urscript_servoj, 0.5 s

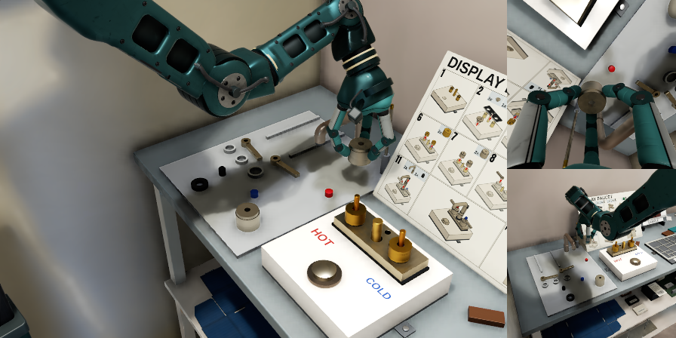R joints 2 36 67 -41 -100 -98, 568 -88 109, 1 0 -100, 4 100 0, 38, tips 0 -27 152, 24 14 152, -23 14 152. Torso joints 802. Base. Camera -131 -602 693, 52 61 -59, 74 -67 -4
servoj([0.0362, 0.6202, 1.1750, -0.7089, -1.7369, -1.7127])
rq_move(190)
set_thumb([0.000, -0.027, 0.152])
set_index([0.024, 0.014, 0.152])
set_middle([-0.023, 0.014, 0.152])
set_torso([0.802])
set_base([0.000, 0.000, 0.0000])

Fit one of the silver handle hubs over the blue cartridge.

servoj([0.2491, 0.5108, 1.5653, -0.6889, -1.7973, -2.0864])
rq_move(216)
set_thumb([0.000, -0.004, 0.141])
set_index([-0.003, -0.002, 0.137])
set_middle([0.005, -0.003, 0.135])
set_base([0.000, 0.000, 0.0003])
